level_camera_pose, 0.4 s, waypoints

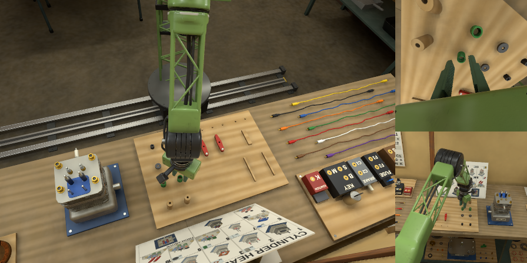R 13 816 325, 0 100 0, -88 0 47, 32. Base. Camera 864, 8 85 53, 100 -9 0
R503704331500600500412500547032 B500500500

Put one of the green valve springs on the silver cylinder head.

R503711331
